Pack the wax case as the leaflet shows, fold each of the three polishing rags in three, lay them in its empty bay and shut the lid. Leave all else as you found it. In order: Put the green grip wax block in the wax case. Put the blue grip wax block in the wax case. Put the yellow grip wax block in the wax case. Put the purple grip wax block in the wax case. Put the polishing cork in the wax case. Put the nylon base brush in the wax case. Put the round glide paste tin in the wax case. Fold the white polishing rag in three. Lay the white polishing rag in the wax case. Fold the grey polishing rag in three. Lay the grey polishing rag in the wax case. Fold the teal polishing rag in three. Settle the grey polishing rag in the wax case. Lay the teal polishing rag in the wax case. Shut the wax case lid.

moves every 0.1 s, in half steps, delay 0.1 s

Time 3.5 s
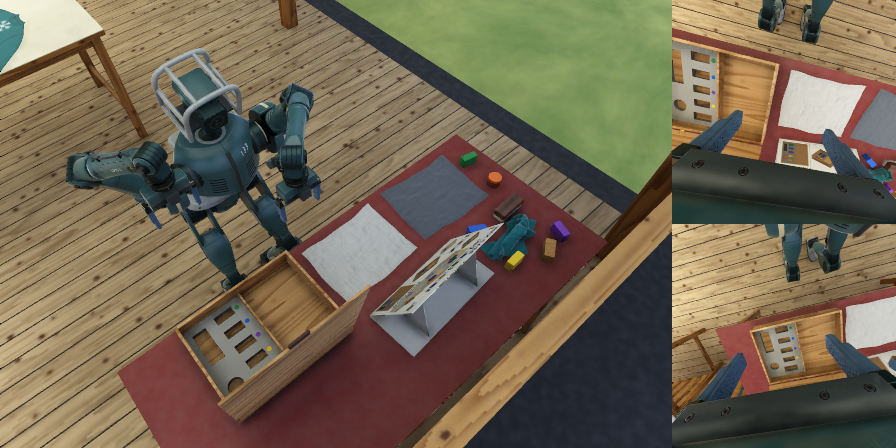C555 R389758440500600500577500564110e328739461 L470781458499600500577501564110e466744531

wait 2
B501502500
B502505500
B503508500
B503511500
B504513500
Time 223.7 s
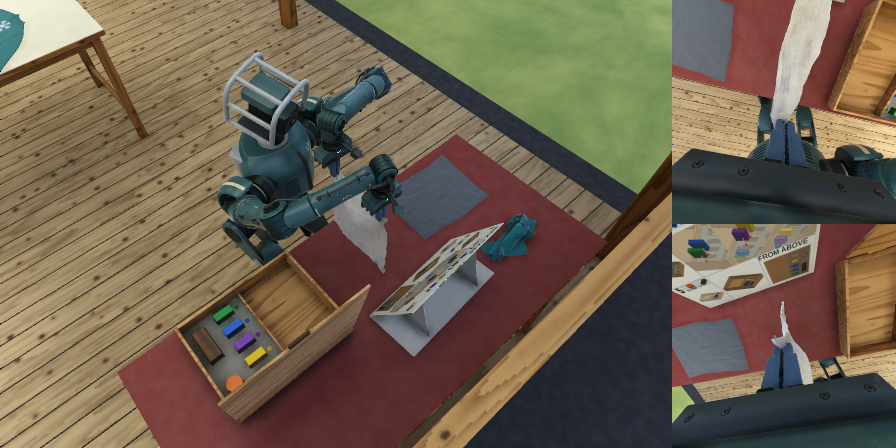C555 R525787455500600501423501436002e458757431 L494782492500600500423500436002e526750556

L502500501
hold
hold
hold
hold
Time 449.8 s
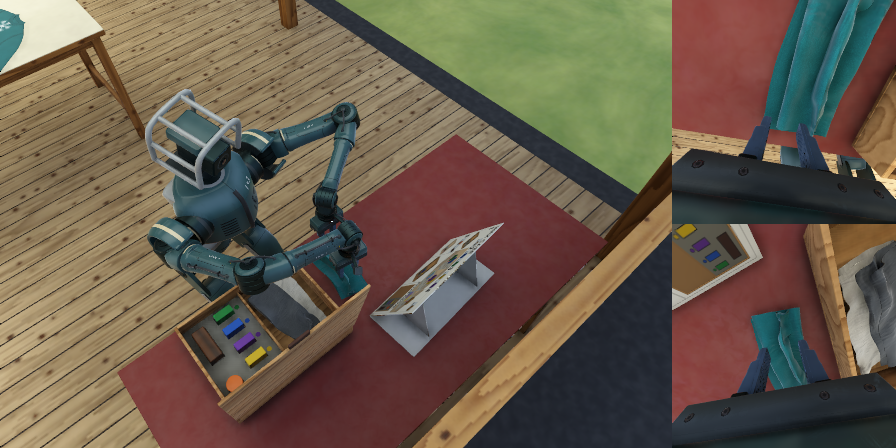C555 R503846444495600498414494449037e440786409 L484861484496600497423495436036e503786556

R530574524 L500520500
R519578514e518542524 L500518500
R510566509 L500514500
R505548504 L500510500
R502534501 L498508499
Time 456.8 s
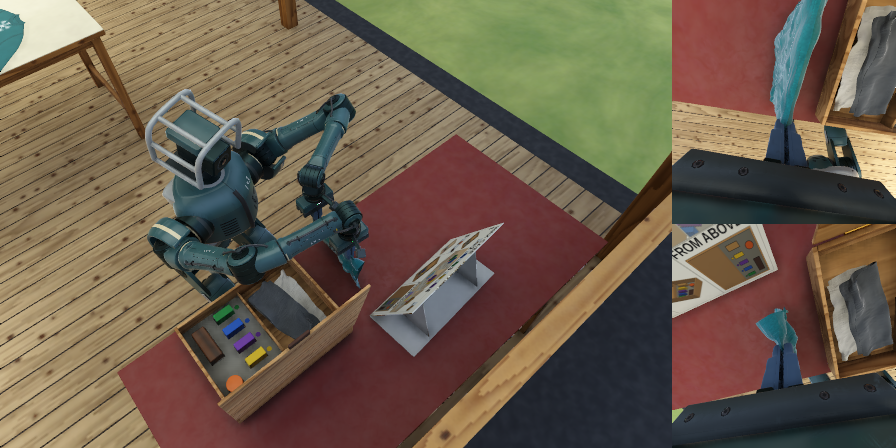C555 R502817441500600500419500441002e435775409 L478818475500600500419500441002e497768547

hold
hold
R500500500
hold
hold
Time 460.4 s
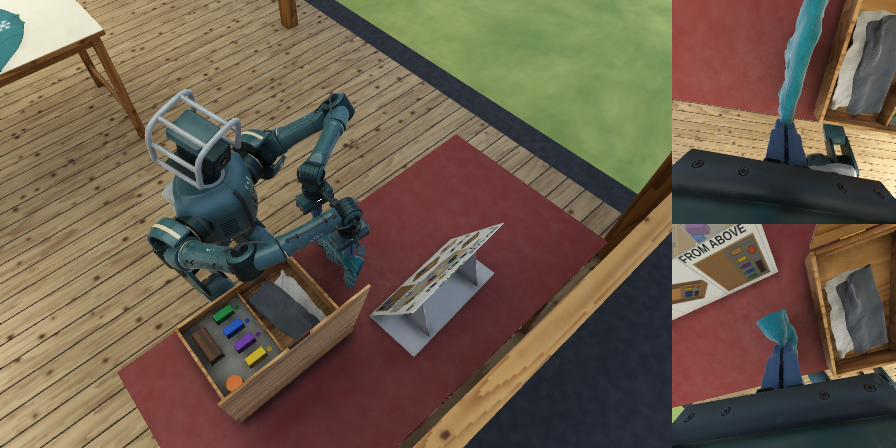C555 R502814441500600500419500441002e435773410 L479816474500600500419500441002e497767546

R501456496 L500454492500502500500
R500446494 L497444489e485472489
R497452491 L495448488
R496458486 L493454487
R494462486 L492458485
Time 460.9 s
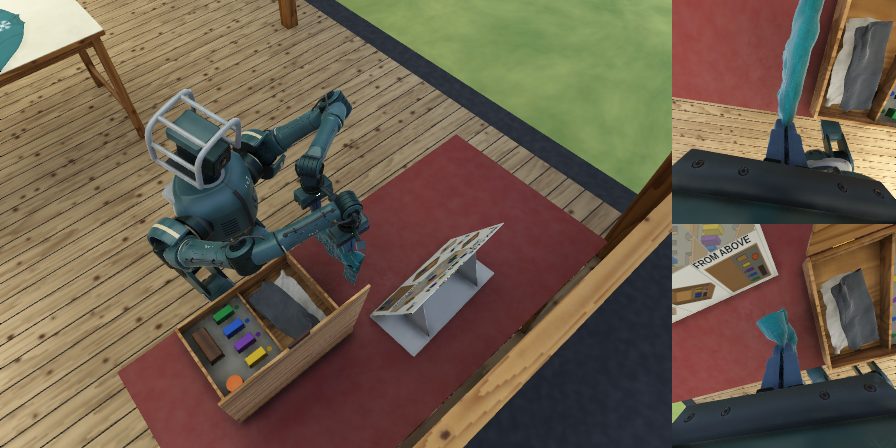C555 R502804439500600500419500441002e435770413 L478805472500600500419500442002e494762544

R487466481e485480495 L487462481
R481468475 L481464475
R472474468 L472470470
R467482465 L467478465
R460492460 L459488462
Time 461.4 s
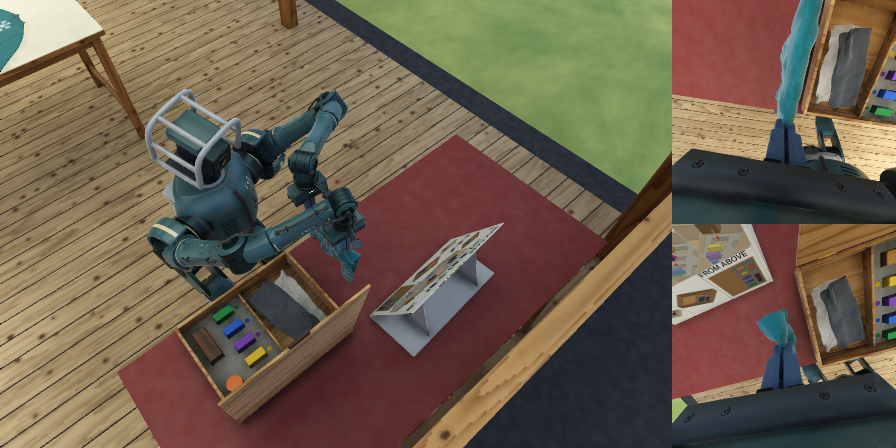C555 R498796434500600500419500441002e431765410 L474795467500600500419500442002e491757537

R454498458 L454496458
R449500455e452494441 L449500457
R445500454e447494441 L445500454
R451500457e453498450 L450500459
R459502464e461502458 L457502463500500500500
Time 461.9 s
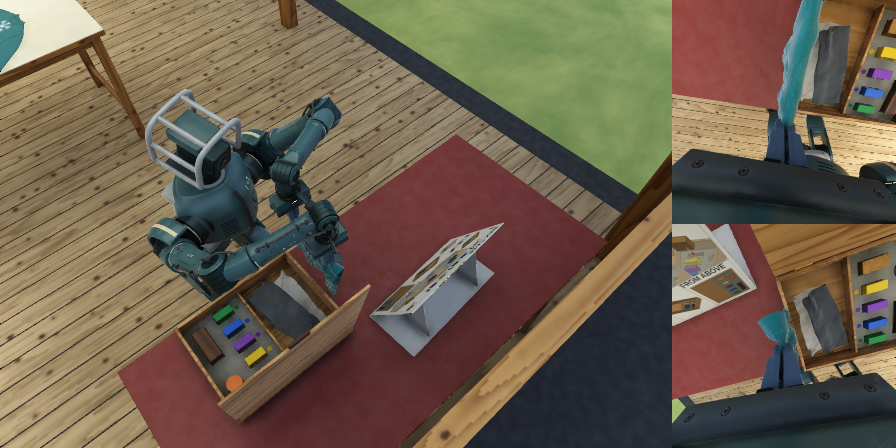C555 R486795423500600500419500441002e420764395 L462794456500600500419500442002e485753525

R469508473 L469508473
R475514480500500500500 L475514480
R480524483 L479524485
R483530486 L483532486
R488534490 L488536490
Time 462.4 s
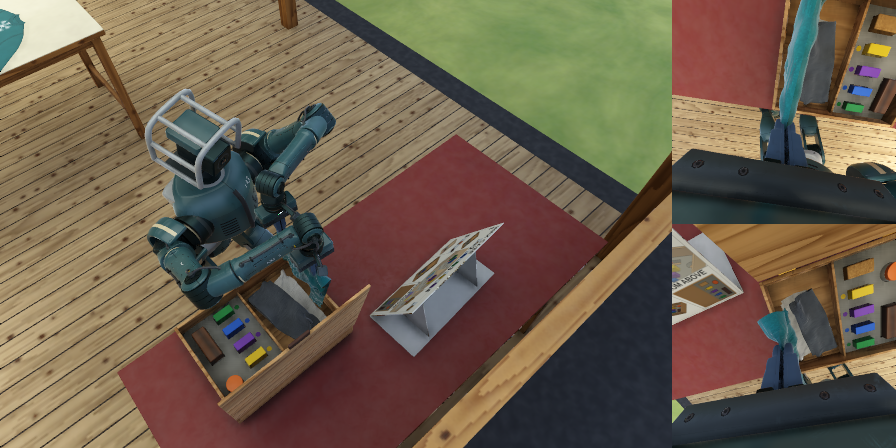C555 R477798416500600500419500441002e412766386 L453797449500600500419500442002e482751517

R492536493 L492536493
R495536494 L495534496
R499532497 L499532497
R500532500e496510492 L500532500
R500532500e495508494 L500532500e503504499
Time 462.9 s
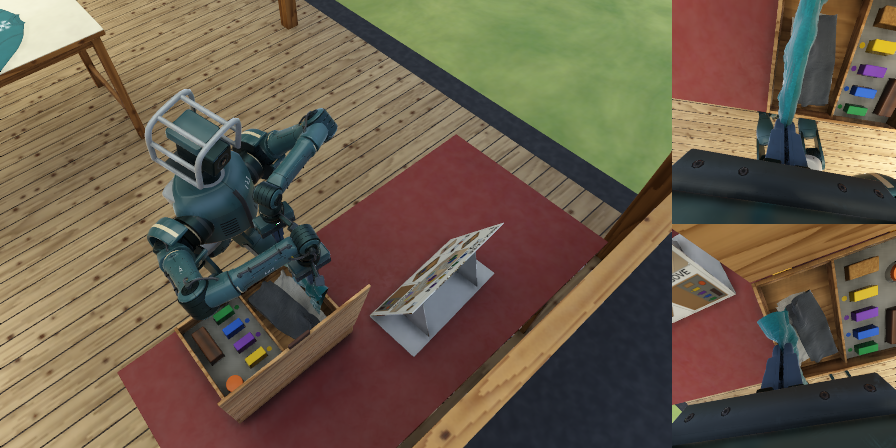C555 R475808414500600500419500441002e409771381 L451806447500600500419500442002e483754514

R498530499 L498530499
R498528499 L498528499
R497526497 L498526499
R497524495 L497522497
R495520494 L495520496
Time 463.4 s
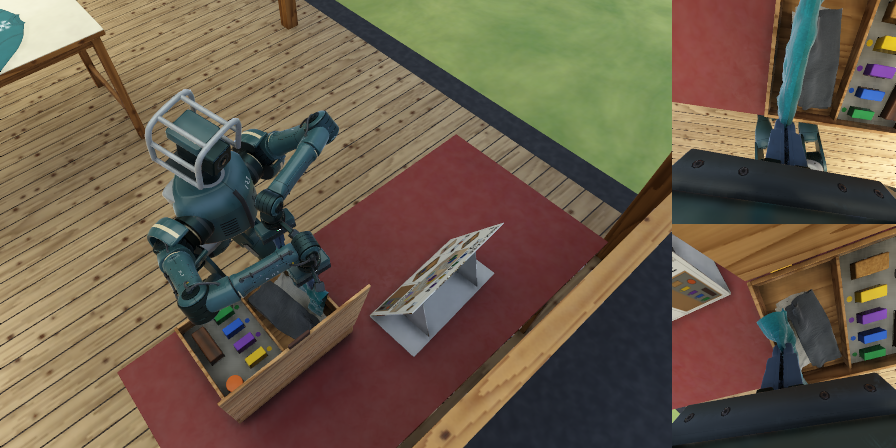C555 R475815413500600500419500441002e409773379 L451814447500600500419500442002e484756513

R495518496 L493518496
R497510497 L497512497
hold
L500500500
hold
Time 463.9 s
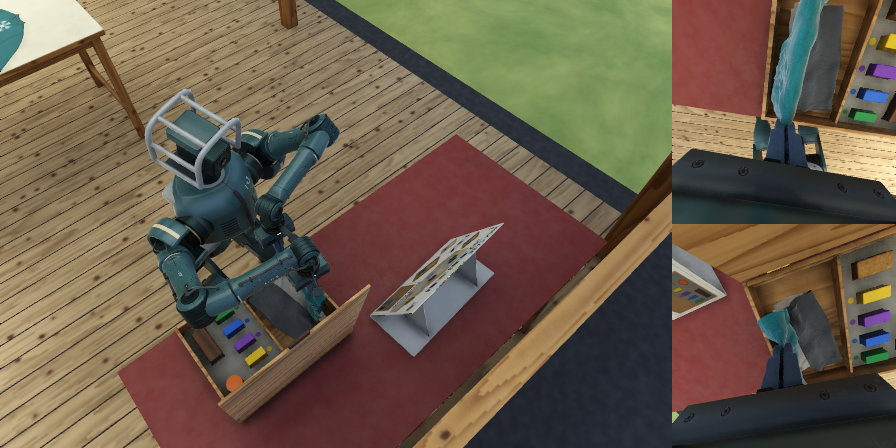C555 R474818413500600500419500441002e408775378 L450817446500600500419500442002e484757512

hold
hold
hold
hold
hold
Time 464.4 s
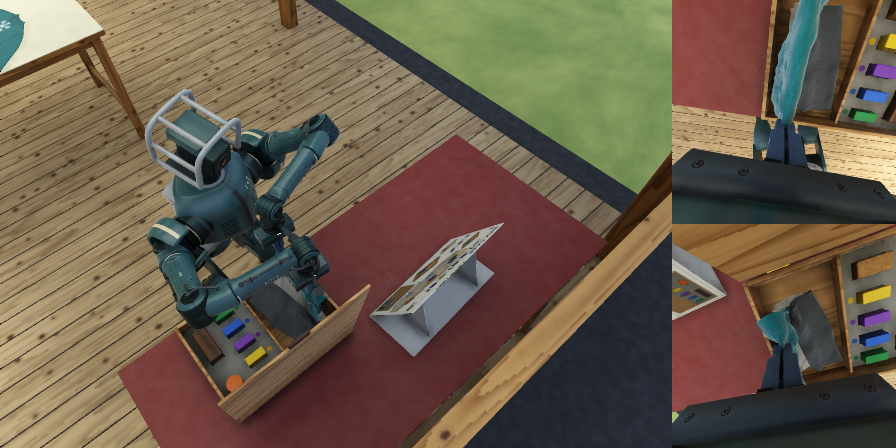C555 R474818413500600500419500441002e408775378 L450817446500600500419500442002e484757512

R492508493 L492508493
R483518486 L483518486
R478524483 L478524483
R480522483 L480522483
R482520484e477506486 L481522486
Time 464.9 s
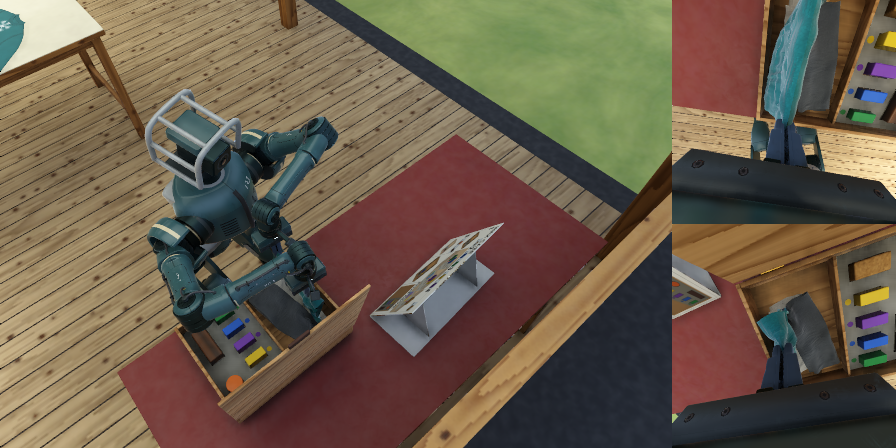C555 R471821410500600500419500441002e405776376 L447820443500600500419500442002e483757508

R480522483 L480522483
R480522483 L480524483
R480524483 L480526483
R480524483 L480528483
R478524483 L480528483
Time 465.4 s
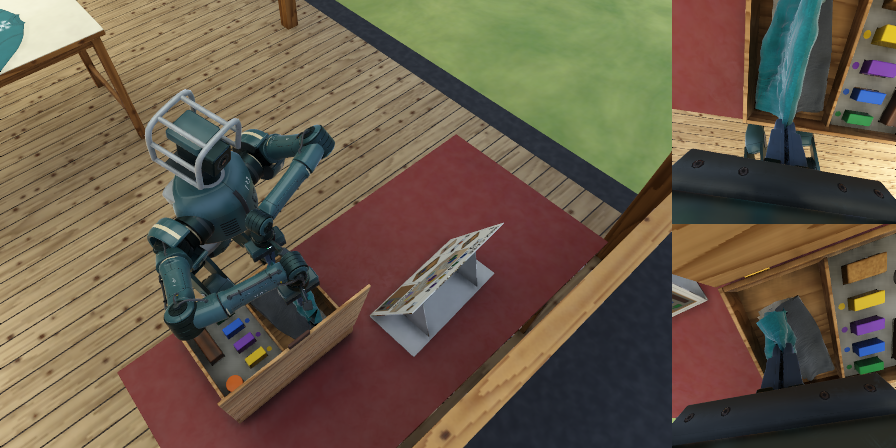C555 R466828406500600500419500441002e398780371 L442827439500600500419500442002e480760500

R479524481 L478526483
R480524483 L480526483
R480524483 L479526485
R480524483 L480526483
R480524483 L480528483
